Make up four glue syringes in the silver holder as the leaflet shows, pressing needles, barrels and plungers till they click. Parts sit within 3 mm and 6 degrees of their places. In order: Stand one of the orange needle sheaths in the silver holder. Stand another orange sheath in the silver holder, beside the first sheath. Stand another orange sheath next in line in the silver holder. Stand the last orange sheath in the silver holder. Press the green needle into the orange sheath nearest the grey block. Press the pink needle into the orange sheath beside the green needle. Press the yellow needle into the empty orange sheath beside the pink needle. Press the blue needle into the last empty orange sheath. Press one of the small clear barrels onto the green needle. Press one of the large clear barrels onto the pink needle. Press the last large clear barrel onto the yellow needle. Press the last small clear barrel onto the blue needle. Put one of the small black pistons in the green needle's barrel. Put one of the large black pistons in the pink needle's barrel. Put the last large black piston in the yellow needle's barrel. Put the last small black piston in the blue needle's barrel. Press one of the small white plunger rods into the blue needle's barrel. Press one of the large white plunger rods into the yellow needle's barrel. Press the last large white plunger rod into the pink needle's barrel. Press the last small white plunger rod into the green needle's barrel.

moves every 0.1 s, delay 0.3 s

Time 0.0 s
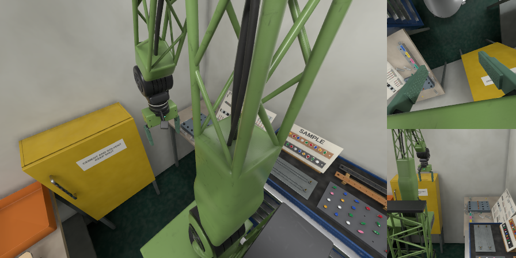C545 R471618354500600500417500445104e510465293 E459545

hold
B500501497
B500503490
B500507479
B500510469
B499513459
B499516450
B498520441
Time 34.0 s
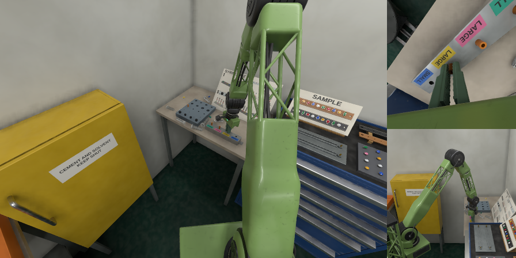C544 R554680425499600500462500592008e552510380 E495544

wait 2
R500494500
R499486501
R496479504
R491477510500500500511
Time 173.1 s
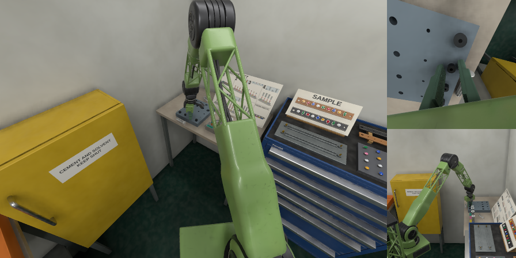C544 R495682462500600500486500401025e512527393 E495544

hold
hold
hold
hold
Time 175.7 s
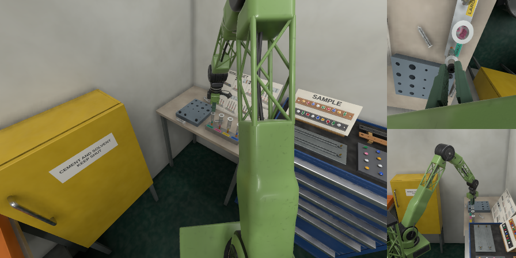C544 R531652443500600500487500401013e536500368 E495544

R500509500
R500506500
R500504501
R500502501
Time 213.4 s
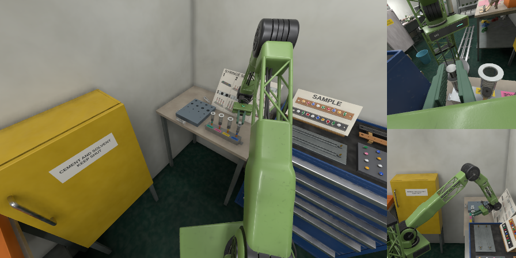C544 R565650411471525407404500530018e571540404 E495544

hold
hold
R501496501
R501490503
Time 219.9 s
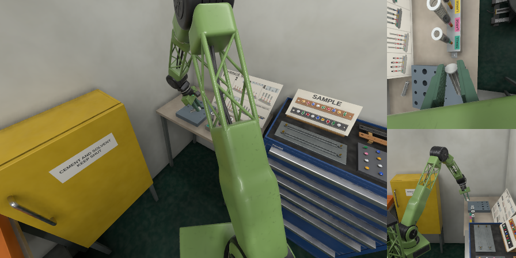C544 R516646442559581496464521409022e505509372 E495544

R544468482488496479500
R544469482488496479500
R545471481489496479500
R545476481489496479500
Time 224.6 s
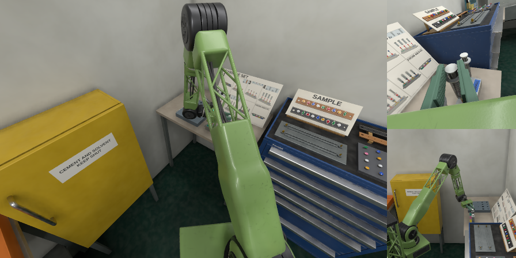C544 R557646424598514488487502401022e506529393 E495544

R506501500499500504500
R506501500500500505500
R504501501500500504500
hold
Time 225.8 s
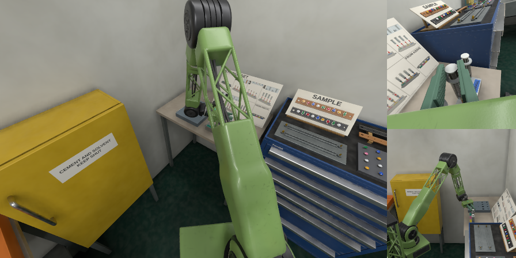C544 R559646424597519487487500401022e509527391 E495544

hold
hold
hold
hold
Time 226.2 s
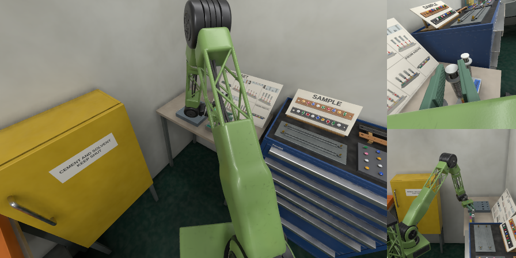C544 R559646424597519487487500401035e509527391 E495544

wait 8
R498496500
R496490500
R495484502505502501500
R494480506510504501506
R494479511518507502500
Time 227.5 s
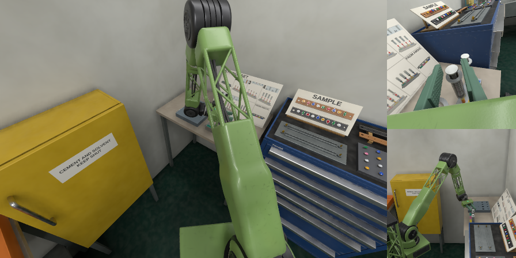C544 R558644424597519487487501401035e509525390 E495544

R494482516524510503500
R494488522528512503500
R493493526528513503500
R492498529528514502500
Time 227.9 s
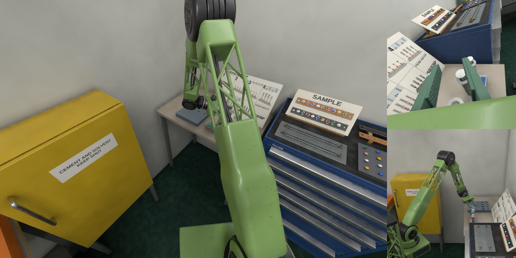C544 R556635430595527482474529408041e511519385 E495544

R492501530528515502500
R491505530527515502500
R492505530527516502500
R492507531527517502500
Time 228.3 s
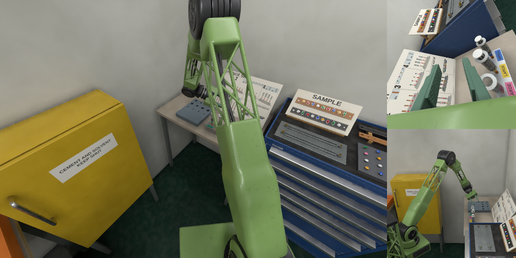C544 R553635440590537476458558430041e513520386 E495544

R491508531526517501500
R490509531525517501500
R491509531525518501500
R492510531525519501500
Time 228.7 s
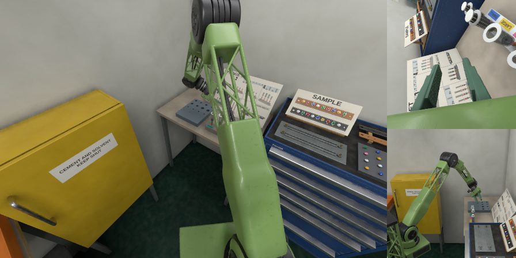C544 R548638455582550471443579476041e515525391 E495544

R491510532524520501500
R490509532524521502500
R490510532523521502500
R491510531522522501500
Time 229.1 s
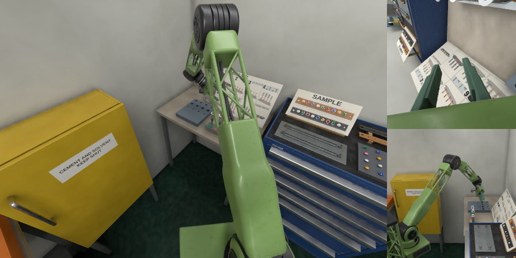C544 R544642469572562469442578522041e517532397 E495544

R491512532522522501500
R491511533522523501500
R490510533521523502500
R490512534520524502500
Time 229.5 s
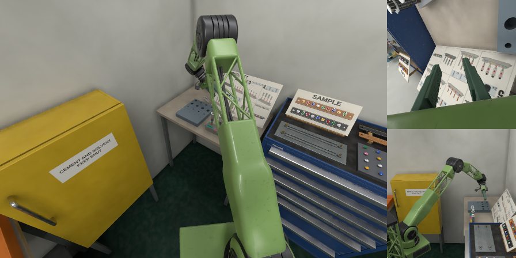C544 R540646483561573470456563564041e519539403 E495544

R490512533519525502500
R490512533519525503500
R490512533518525503500
R490512534517526503500
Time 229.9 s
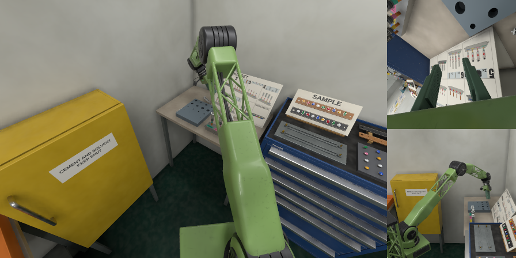C544 R536651497548583472483539590041e521548410 E495544

R489514534516527503500
R490515534515527504500
R490515533515527505500
R490517533514528505500
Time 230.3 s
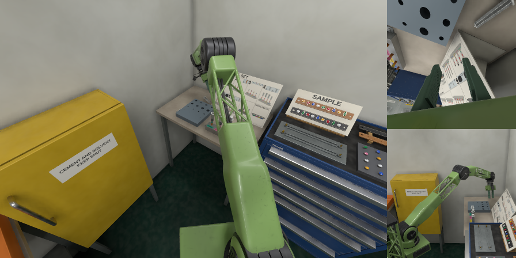C544 R532655510537590477515519597041e523559416 E495544

R490518533513528505500
R491523532511529505500
R491526528510529506500
R492529523508527506500
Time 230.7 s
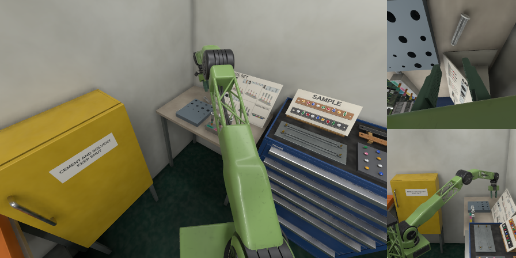C544 R528662524522596484553502585041e526573423 E495544

R495528517505524505500
R497524510503516503500
R498518505502508502500
R499509501501503501500
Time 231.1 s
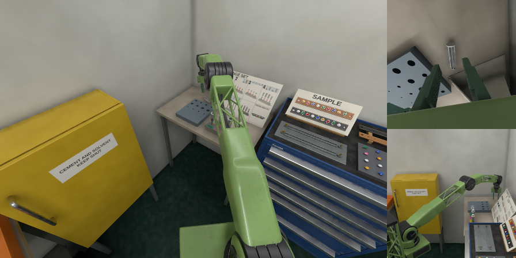C544 R525673534509599488582499557041e529588429 E495544

R500506501
R500503500
hold
hold
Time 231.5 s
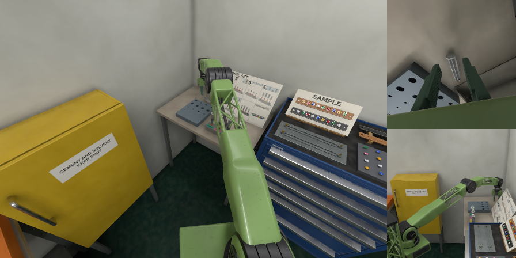C544 R524679536507599489586500550041e530592430 E495544

hold
R500505500500500500488
R500512500
R500518501500501500500
R500519501
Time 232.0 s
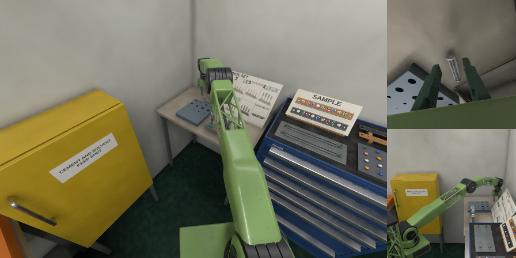C544 R524679536507599489586500550039e530592430 E495544

R500517500
R500512500
R500507500
R500505500
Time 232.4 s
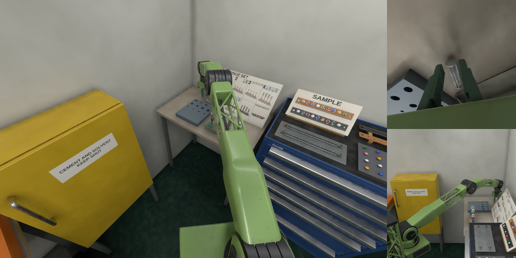C544 R524687536507599489587500550029e530596431 E495544

hold
hold
R500500500500500500471
hold
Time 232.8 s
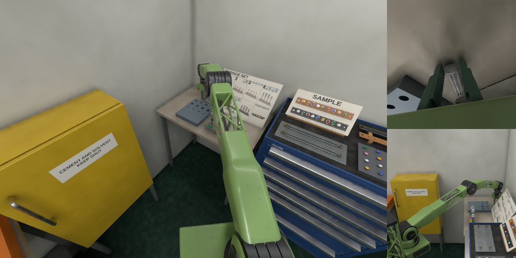C544 R524689536507599489587500550029e530597431 E495544

hold
hold
hold
hold
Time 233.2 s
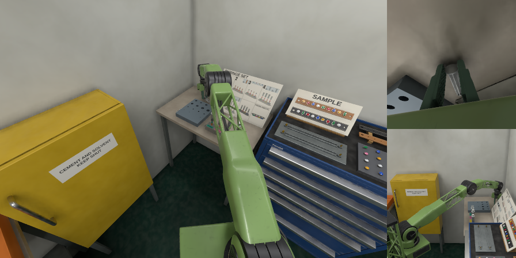C544 R524689536507599489587500550023e530597431 E495544

R500496500
R500490500
R500480497
R501471493499500500500
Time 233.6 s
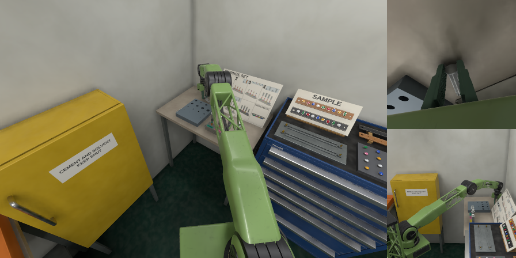C544 R524689535507599489587500550021e530597431 E495544

R503462484498500500500
R505459476497500500500
R507458466495500500500
R507462461495501500500
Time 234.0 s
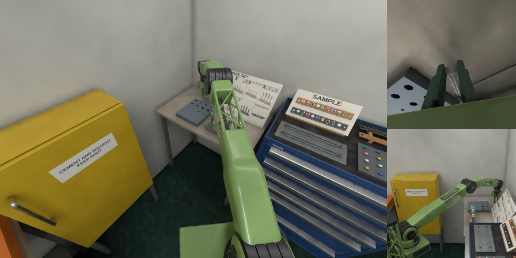C544 R525678532507599488587500550021e530586428 E495544

R506470463498504504500
R505475467503507508500
R505480471507510512500
R504481473511514514500
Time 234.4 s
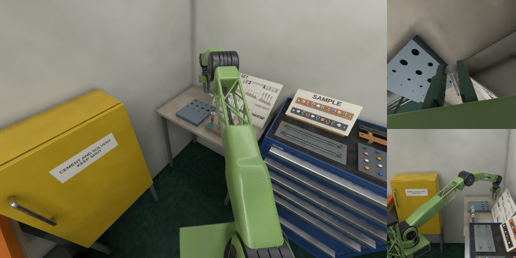C544 R527662517504599484588504548021e533562419 E495544

R504481474514517515500
R503481474516520514500
R504481473517523512500
R505481473517524509500
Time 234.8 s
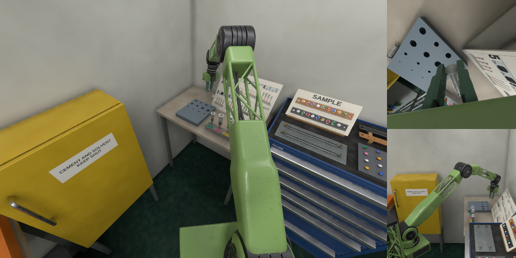C544 R529655507487599497593514534021e541536404 E495544

R507481472516525506500
R508481472516526503500
R508481471515527501500
R508481470515527498500
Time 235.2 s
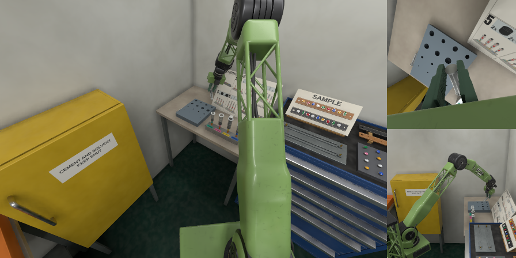C544 R531646494476592532597524502021e545514385 E495544

R508482471514525496500
R508484473512523494500
R509487474511522493500
R509487473510522491500
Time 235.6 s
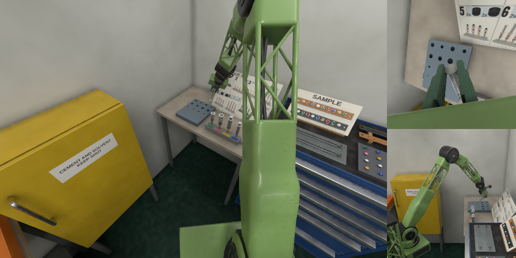C544 R534638483492583555593526474021e540500368 E495544

R509484470510524489500
R509483468510526487500
R509483468510526485500
R509484468508526484500
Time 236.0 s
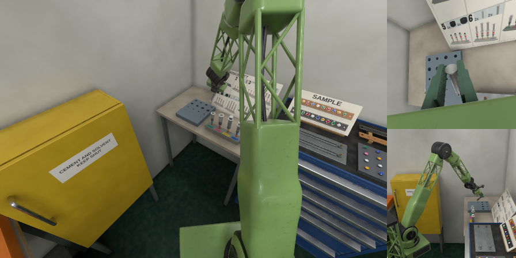C544 R538632471520573566583523449021e532494358 E495544

R509484468507527484500
R508486468505527483500
R507489468504526482500
R506493469502526482500
